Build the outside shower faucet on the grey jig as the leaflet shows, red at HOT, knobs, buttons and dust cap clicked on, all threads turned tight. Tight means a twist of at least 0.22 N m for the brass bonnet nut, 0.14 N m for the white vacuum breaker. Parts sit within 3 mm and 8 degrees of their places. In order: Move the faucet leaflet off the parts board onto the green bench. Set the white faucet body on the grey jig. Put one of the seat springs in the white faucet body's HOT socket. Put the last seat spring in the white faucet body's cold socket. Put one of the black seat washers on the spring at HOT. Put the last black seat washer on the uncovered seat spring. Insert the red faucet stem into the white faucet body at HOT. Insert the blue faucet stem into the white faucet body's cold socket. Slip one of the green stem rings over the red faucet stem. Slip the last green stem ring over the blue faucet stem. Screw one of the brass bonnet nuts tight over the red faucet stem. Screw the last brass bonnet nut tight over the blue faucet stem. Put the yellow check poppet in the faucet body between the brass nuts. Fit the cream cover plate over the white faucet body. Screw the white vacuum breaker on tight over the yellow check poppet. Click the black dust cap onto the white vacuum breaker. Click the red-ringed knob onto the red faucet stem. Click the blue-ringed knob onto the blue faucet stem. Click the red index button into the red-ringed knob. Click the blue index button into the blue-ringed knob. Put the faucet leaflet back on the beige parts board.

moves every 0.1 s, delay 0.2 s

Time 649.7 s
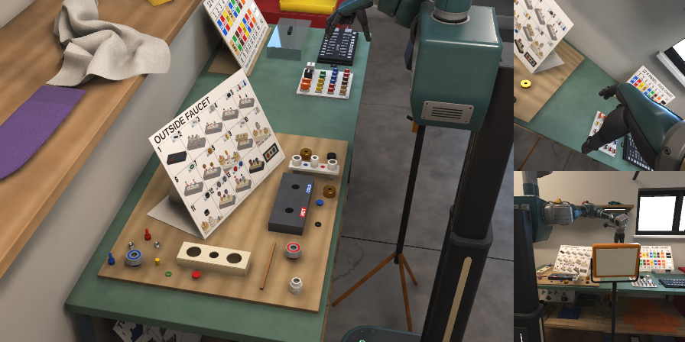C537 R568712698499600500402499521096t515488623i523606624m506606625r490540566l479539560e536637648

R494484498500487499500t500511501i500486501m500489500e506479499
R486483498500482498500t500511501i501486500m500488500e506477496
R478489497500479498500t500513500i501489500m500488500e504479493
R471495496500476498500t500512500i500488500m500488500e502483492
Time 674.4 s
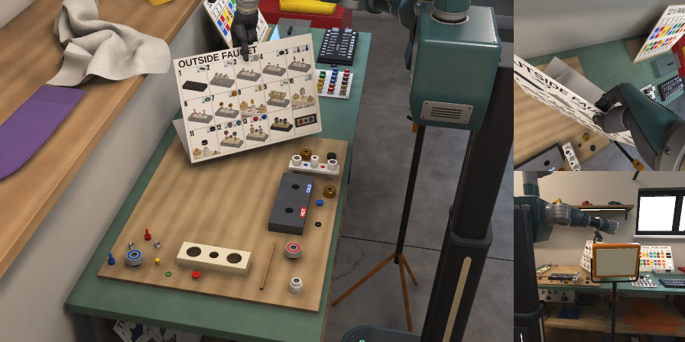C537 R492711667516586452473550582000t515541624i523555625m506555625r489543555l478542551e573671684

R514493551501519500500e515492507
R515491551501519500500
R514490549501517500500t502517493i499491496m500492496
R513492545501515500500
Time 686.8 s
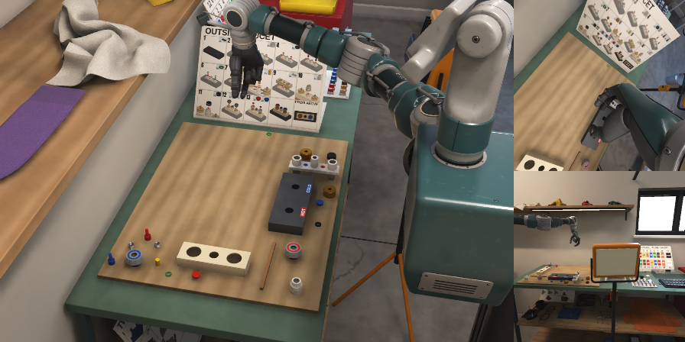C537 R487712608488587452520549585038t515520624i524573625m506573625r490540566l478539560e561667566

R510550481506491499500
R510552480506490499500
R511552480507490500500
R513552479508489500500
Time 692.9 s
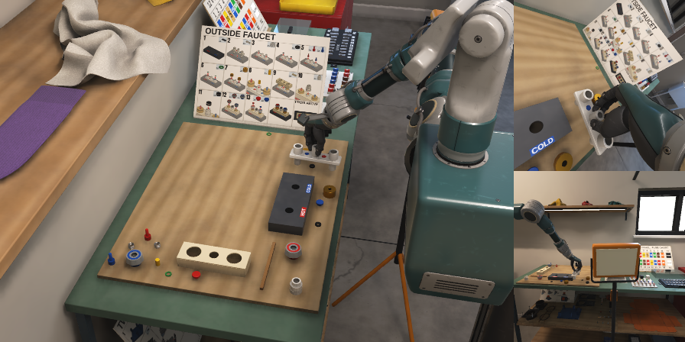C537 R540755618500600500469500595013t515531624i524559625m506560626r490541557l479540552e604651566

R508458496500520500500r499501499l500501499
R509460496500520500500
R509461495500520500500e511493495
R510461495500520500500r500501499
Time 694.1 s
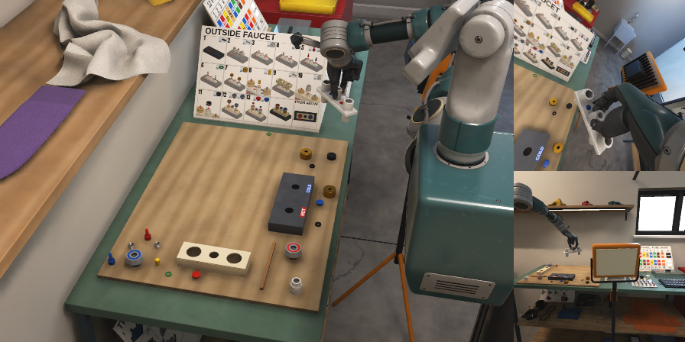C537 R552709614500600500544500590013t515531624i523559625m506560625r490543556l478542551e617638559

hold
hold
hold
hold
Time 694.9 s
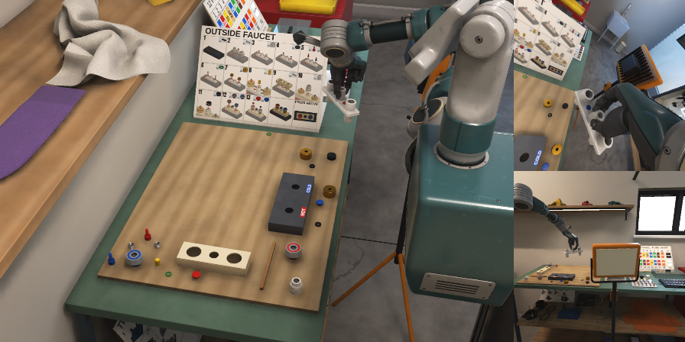C537 R553712615500600500548500588013t515531624i523559625m506560625r490543556l478542551e615639560

B496501545
B495502556
Ri499494498m499490495r500501500 B494502566
B494501573
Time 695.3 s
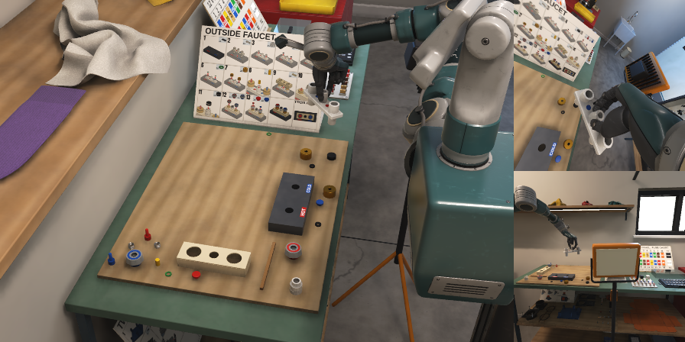C537 R535712610500600500538500593013t515531624i523559625m506560625r490543556l478542551e603639562

B493501578
B493502581
R501500499 B492502583
B493502581
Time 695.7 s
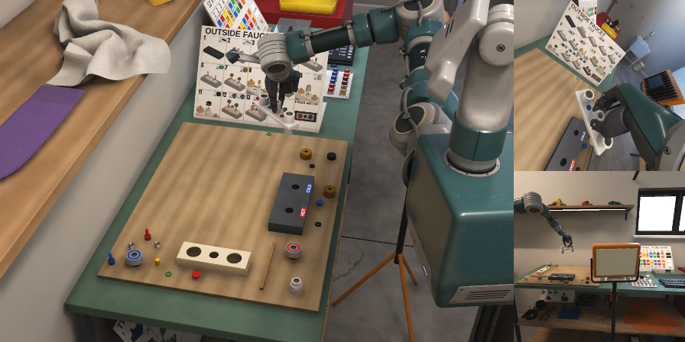C537 R499712591500600500514500599013t515531624i523559625m506560625r490543556l478542551e579639561

B493501578
B494501571
B494501563
B495501553
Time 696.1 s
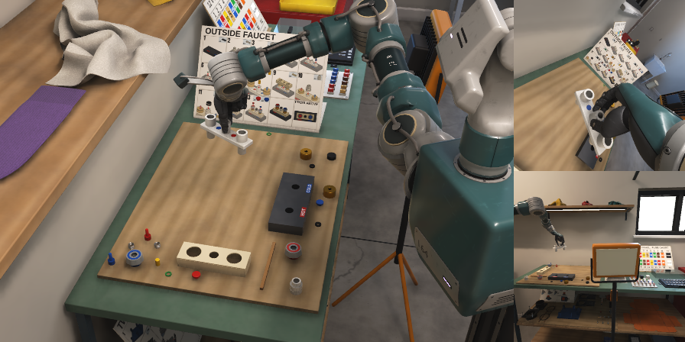C537 R474712570500600500495500600013t515531624i523559625m506560625r490543556l478542551e556639555

B496501541
B497501529
B499501515
hold
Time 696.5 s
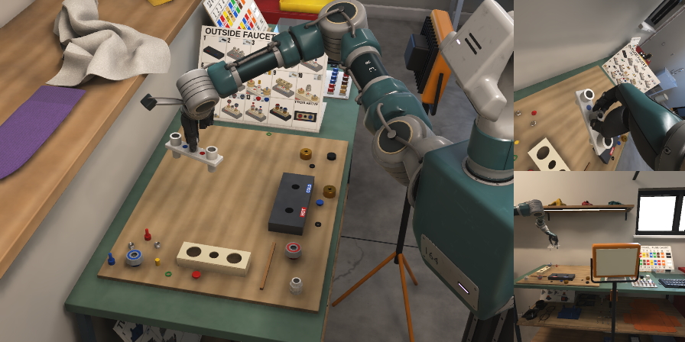C537 R460712554500600500483500599013t515531624i523559625m506560625r490543556l478542551e543639549

hold
R503499500 B500500500
R511499503500502500500
R521499508500505500500
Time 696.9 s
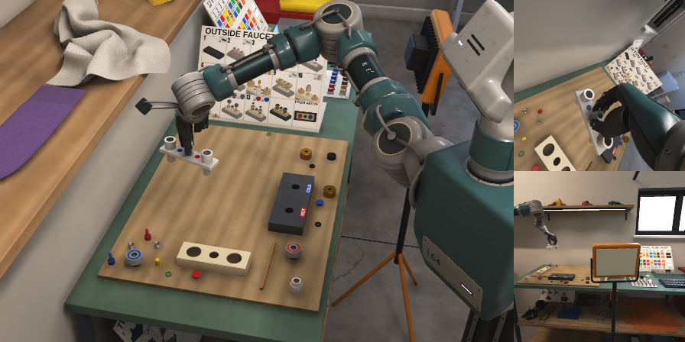C537 R460712553500600500482500598013t515531624i523559625m506560625r490543556l478542551e543639549

R532498514500509500500
R539498517500512500500
R546498521500516500500
R550499523500518500500t500517495
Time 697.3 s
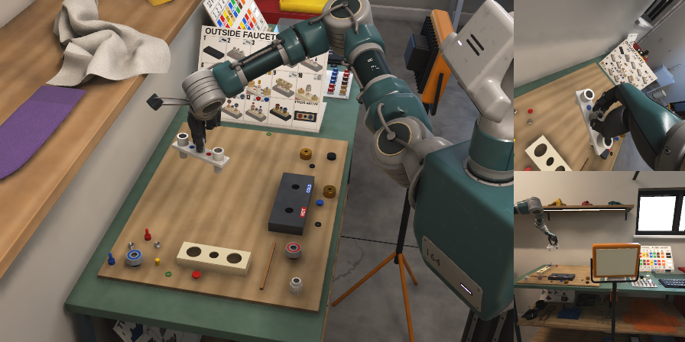C537 R470712558500600500493500600013t515531624i523559625m506560625r490543556l478542551e550634549

R551499523500519500500
R549499522500520500500
R547500520500521500500
R545501520500520500500e520495498
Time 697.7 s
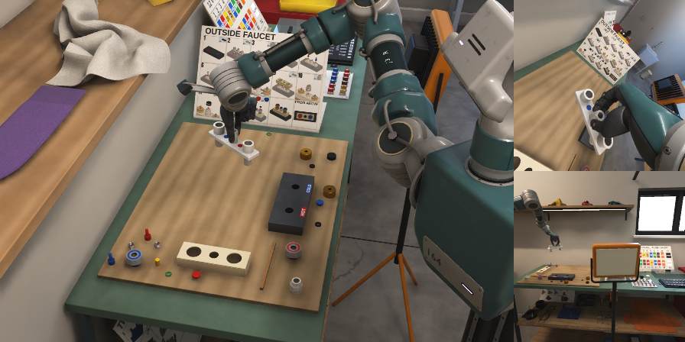C537 R490712568499600500519500598013t515531624i523559625m506560625r490543556l478542551e561627548

R542506519500520499500
R540513519500520499500
R535523516500520499500
R530532513500520500500
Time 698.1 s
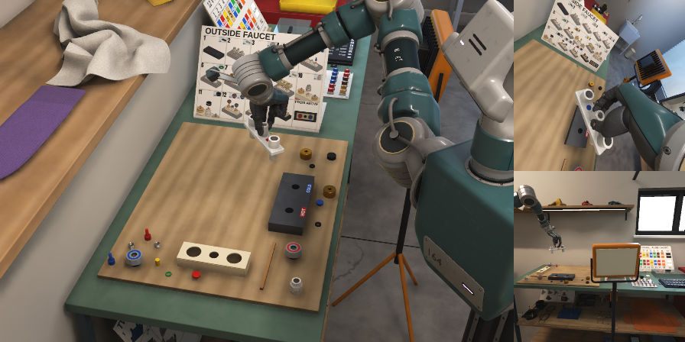C537 R507715576500600500546500589013t515531624i523559625m506560625r490543556l478542551e568625547

R522540510500520500500
R517545507501520500500
R513547505501519500500
R512547504500518500500
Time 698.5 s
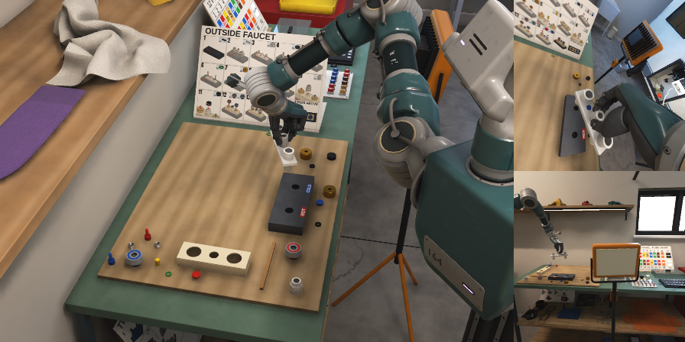C537 R517730581499600500569501573013t515531624i523559625m506560625r490543556l478542551e564630549

R510544504500516500500
R509539503500513499500e477527504
R508533502500510499500e479523502
R507527502500508500500
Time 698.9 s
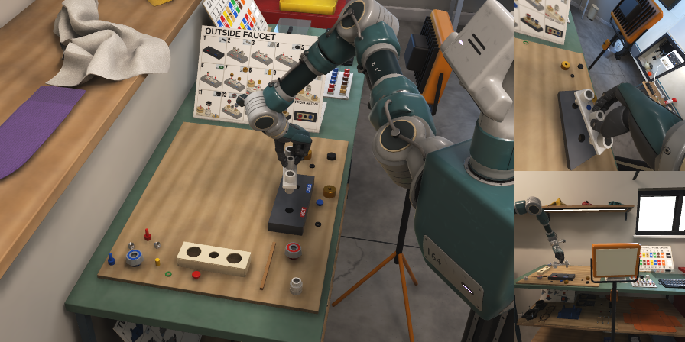C537 R521749584500600500583500555013t515531624i523559625m506560625r490543556l478542551e555640551

R506521502501506500500
R504515501501504500500t500517494
R503508499500502500500
hold
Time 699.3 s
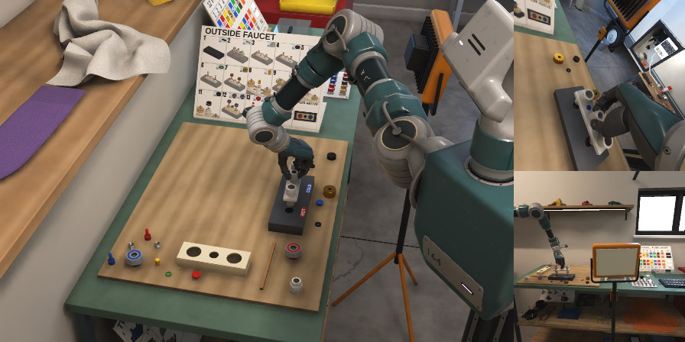C537 R523758585500600500588500548013t515531624i523559625m506560625r490543556l478542551e549645551

Ri500495499
hold
R500499499
hold
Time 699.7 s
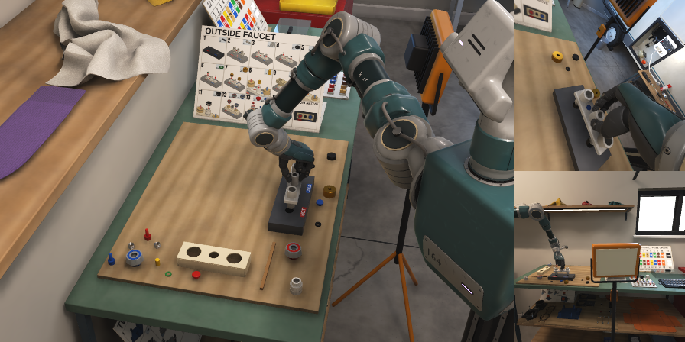C537 R523759585500600500588500547013t515532624i524559625m506560625r490543556l478542551e548645551

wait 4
R500499497
hold
hold
hold
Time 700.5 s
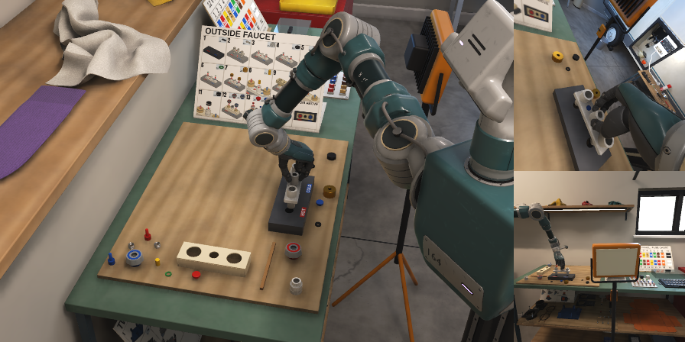C537 R523759585500600500588500547013t515532624i524559625m506560625r490543556l478542551e548645551

R500500498500501500500
R499501497501502499500
R498503496501503499500
R498504496501503499500
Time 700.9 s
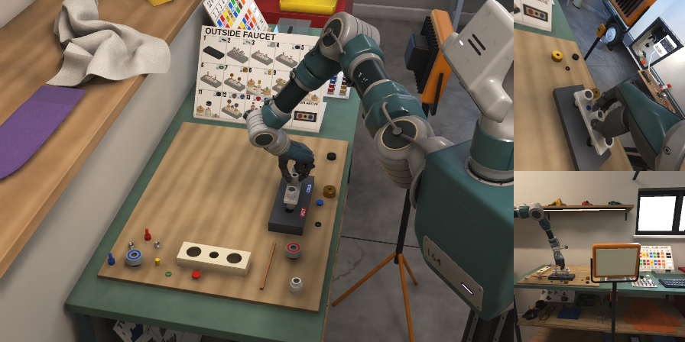C537 R523760584500600500589500546013t515532624i524559625m506560625r490543556l478542551e548646551

R499504497
R500503498
R500503499
R500504499
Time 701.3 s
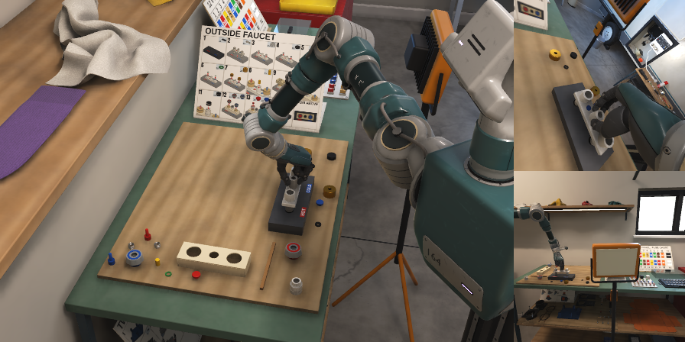C537 R523762584501600501590498543013t515532624i524559625m506560625r490543556l478542551e545647551

R500504498
R500504498t500516495i499494498
R500504499
R500504499
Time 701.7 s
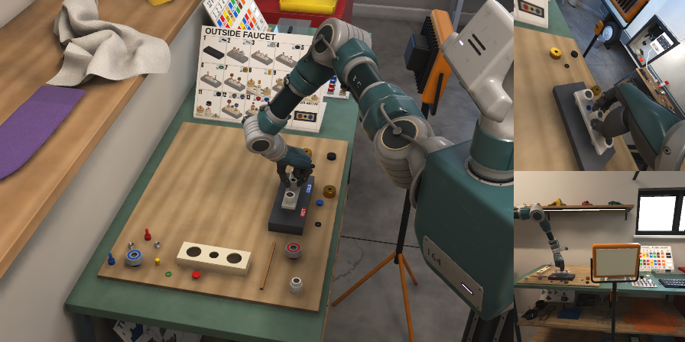C537 R522763584501600501590498543013t515532624i524559625m506561625r490543556l478542551e544648551

R501504498
R501504498
R501504498
R500504499
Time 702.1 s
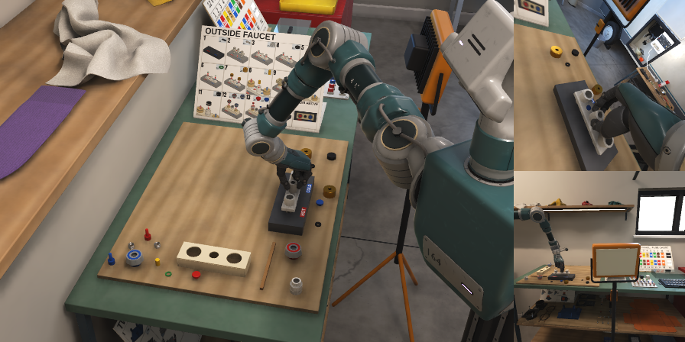C537 R522766584501600501590498543013t515532624i524559625m506560625r490543556l478542551e542649550

R500504499
R500504498
R501504498
R501504498
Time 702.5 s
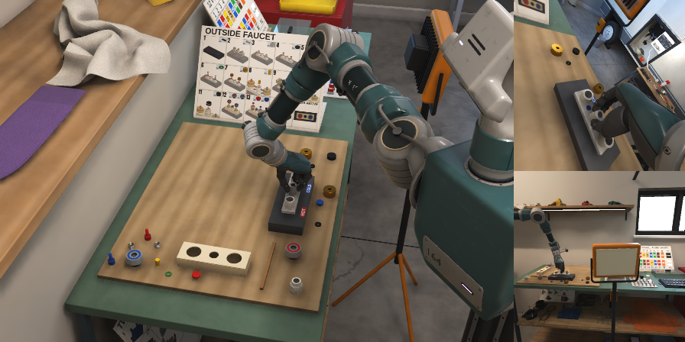C537 R522768584501600501590499543013t515532624i524559625m506560625r490543556l478542551e540651550

R500503498
hold
hold
R500500498t500508498i499497499m500495498
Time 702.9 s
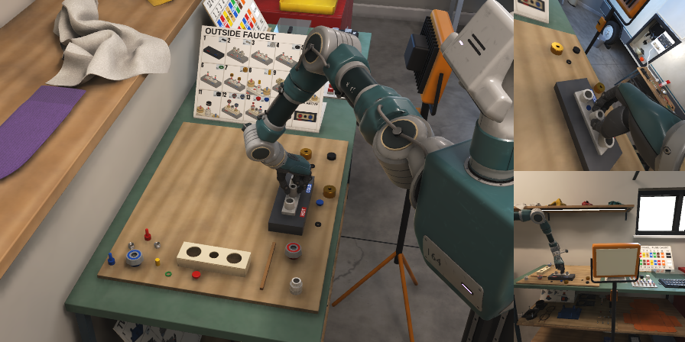C537 R522769584501600501590498543014t515531624i524559626m506561625r490543556l478542551e539651550

R500499498t500501500i500499500m500499500
Rt500499500i500501500m500501500
R500498498t500499500i500502500m500501500
R500493498t500498500i500502500m500502500
R500486498t500497500i500503500m500502500
R501479498t500492500i500510500m500509500r500498504l500499503
R501476499r500499503
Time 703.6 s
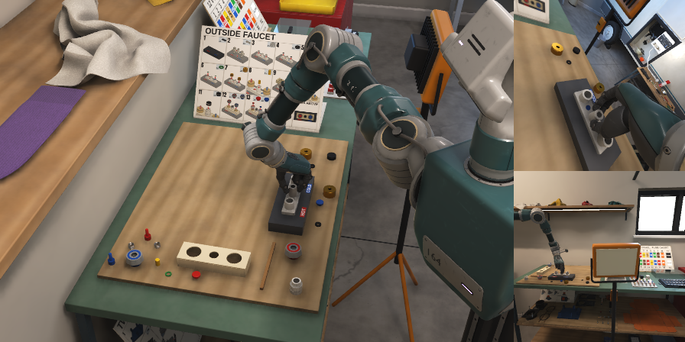C537 R522766584501600501590498543019t515529624i524562626m506564626r490543556l478542551e541650550

R501477499i499507500r500498507l501498506
R500482499r500500504l500499504
R500489499r500500504l500500503
Rr500500502l500500502
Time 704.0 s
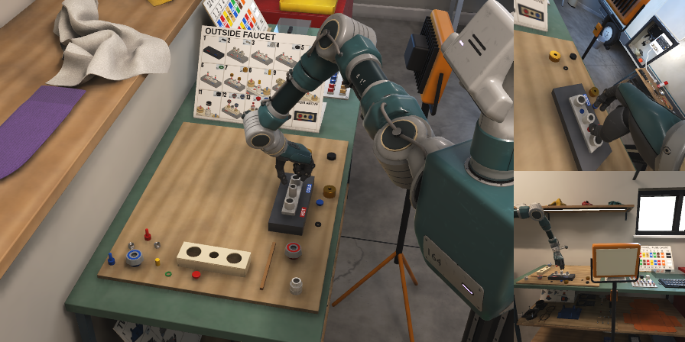C537 R522758584501600501590498544035t515522624i524572626m506572626r490541562l478540556e547645551

Rr500500502
hold
Rr500499501l501500501
Rr500499501
hold
Rr500500501
hold
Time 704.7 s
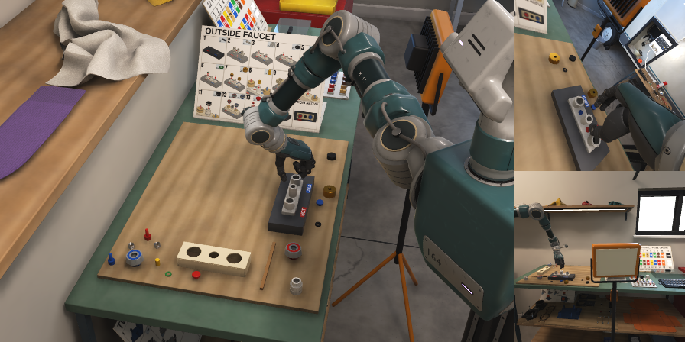C537 R522757584501600501590498543035t515522624i523572626m506572626r490541566l479540559e548645551

R499499498
R494498498500499500500
R483496499501497500500
R471494499502494500500
R458492497503491500500
R448491494503489501500e472510494
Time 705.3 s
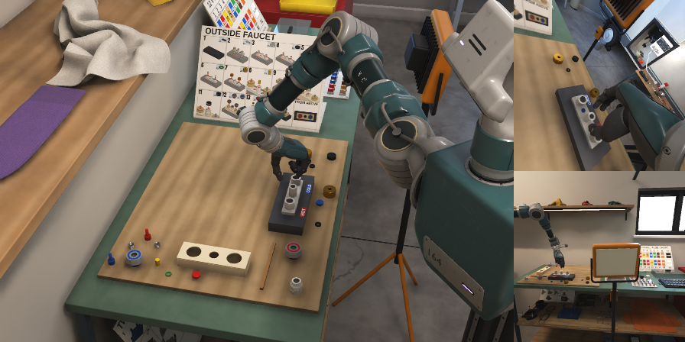C537 R516756584501600502588498547035t515522624i523572626m506572626r490541566l479540559e545646551

R440490489503488501500e470511492
R436490485503488501500e468514490
R433489480503488501500e468519489
R434491475503489502500e469523488
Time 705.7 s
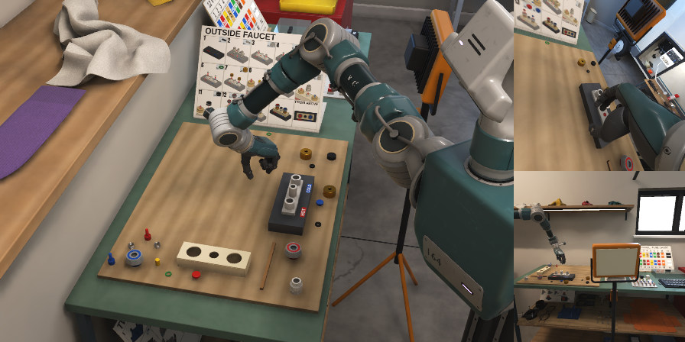C537 R493752580499600505580497560035t515522624i523572626m506572626r490541566l479540559e535650548

R438492470502490502500e470525486
R444494468501491502500
R452496468500493501500
R461499469499496500500
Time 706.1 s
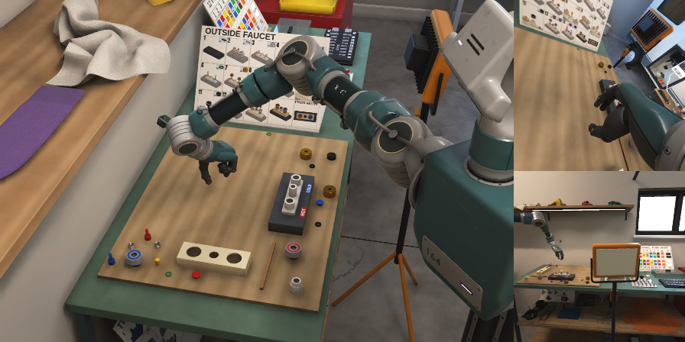C537 R468748569497600507570497571035t515522624i523572626m506572626r490541566l479540559e523658543

R470502471498498500500
R478503474497499500500e487531487
R485504477497500499500e493532489
R492507481497501498500e494533489
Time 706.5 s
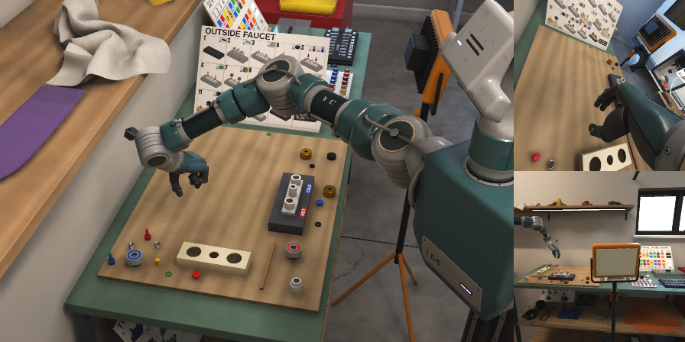C537 R454749557497600505567499574035t515522624i523572626m506572626r490541566l479540559e515666537

R495507483497502498500e494525489
R497504488498501499500e496515492
R499502493e495511494
R501500497499501500500
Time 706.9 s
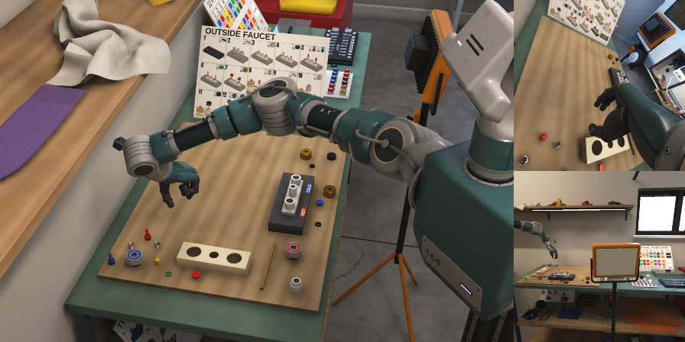C537 R451752551500600501568499573035t515522624i523572626m506572626r490541566l479540559e513675534

hold
hold
hold
hold
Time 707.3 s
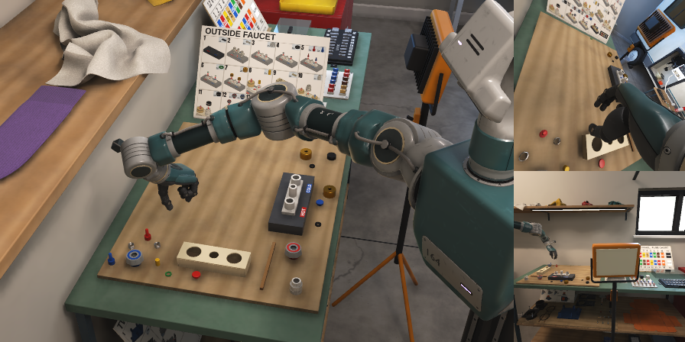C537 R451752550500600500569500572035t515522624i523572626m506572626r490541566l479540559e513676533

hold
R503499500
hold
hold
R502499499
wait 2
Rt500498500i500503500m500498499
Rt499490502i498512502m499486491
Rt500478501i496524501m499475474
Rt500472499i493526499m500478461
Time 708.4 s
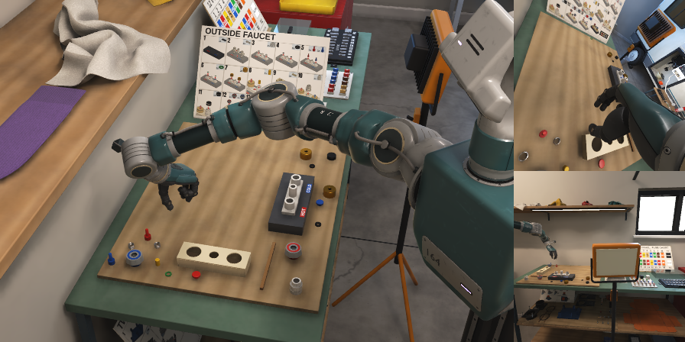C537 R451752551500600500569500572036t515521624i523574626m506571625r490541566l479540559e513676534

Rt500476497i494520496m501486465
Rt500486497i498510497m501498478
Ri498505498m501499490
Rm500499494
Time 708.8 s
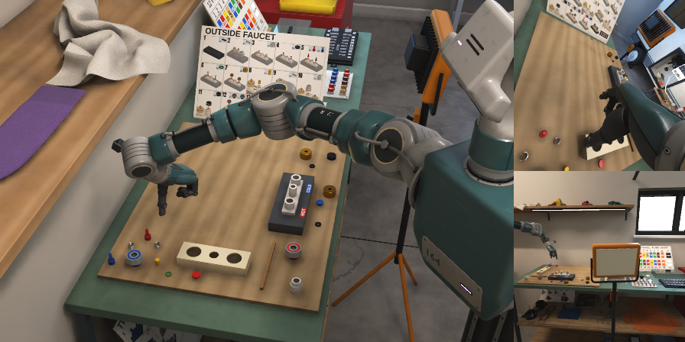C537 R451752551500600500569500572067t515491624i516602625m506544583r490541566l479540559e513676533

Rm500499497
hold
B500500496
B501500487
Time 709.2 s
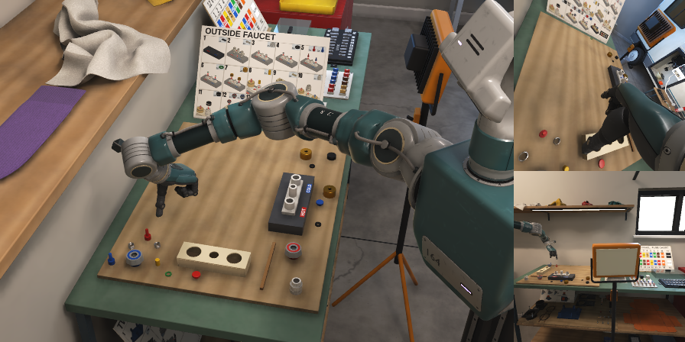C537 R451752551500600500569500572071t515488623i515604624m506544575r490541566l479540559e513676533

B502499473
B504499459
B504498447
B505498438
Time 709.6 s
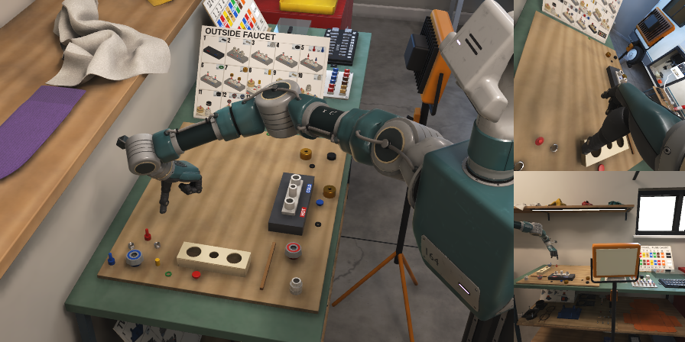C537 R458752559500600500573500568071t515488623i515604624m506544575r490541566l479540559e518676539

B505497430
B506497424
B507497419
B507498417
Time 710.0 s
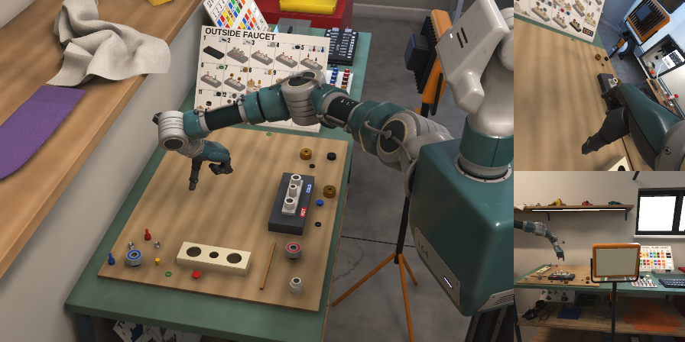C537 R477752580500600500583500555071t515488623i515604624m506544575r490541566l479540559e536676552

B507498417
B506497420
B506497425
B505497432
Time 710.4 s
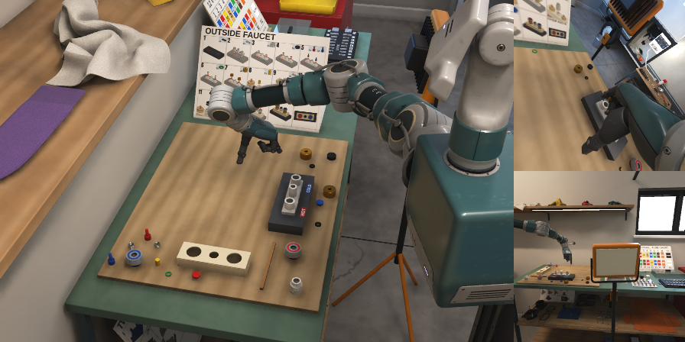C537 R510752604500600500594500535071t515488623i515604624m506544575r490541566l479540559e561676562

B505498441
B504499451
B503499463
B502499476
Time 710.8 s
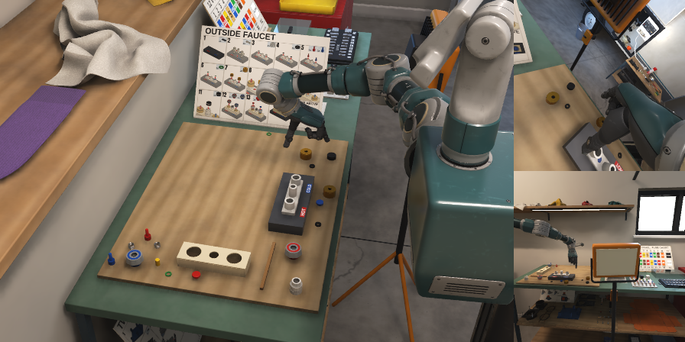C537 R540752617500600500599500517071t515488623i515604624m506544575r490541566l479540559e580676567

B501499489
hold
hold
hold
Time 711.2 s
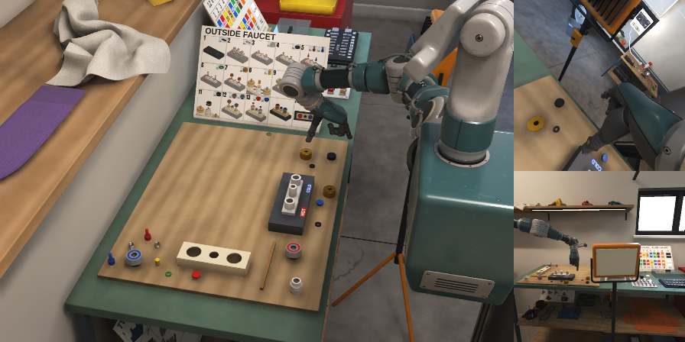C537 R550752620500600500599500511071t515488623i515604624m506544575r490541566l479540559e586676567

hold
hold
R501501498
R501505498e497509500
R501513498e498517500
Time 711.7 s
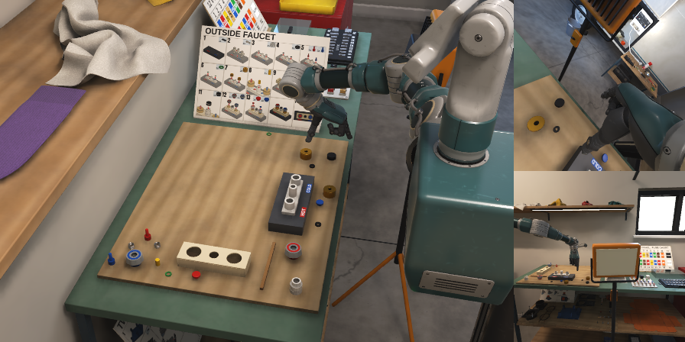C537 R550752620500600500599500511071t515488623i515604624m506544575r490541566l479540559e585676567

R501520498e498524500
R501526499e497528499
R501529499e496529499
R501528498e496529499
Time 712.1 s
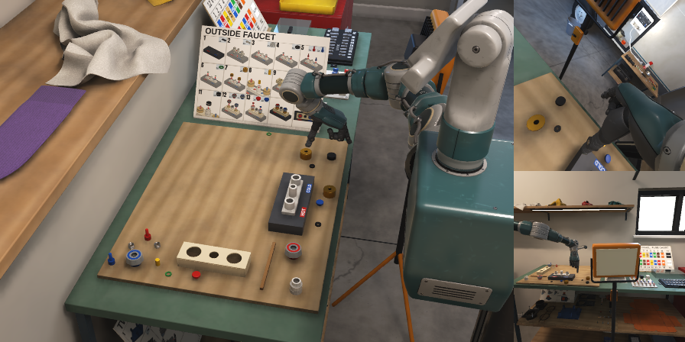C537 R550758620500600500599500511071t515488623i515604624m506544575r490541566l479540559e585684567

R501522498e498526499
R501519498e498524499
R501518498e498522500
R501521498e497524500
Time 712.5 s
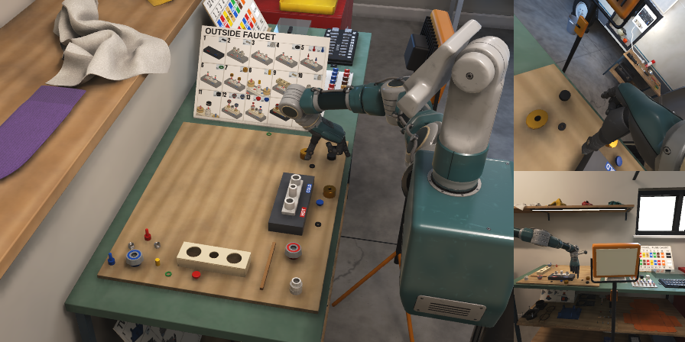C537 R550769620500600500599500511071t515488623i515604624m506544575r490541566l479540559e585694567

R501521499e498524500
R501519499e499524500
R501512499e500519500
hold
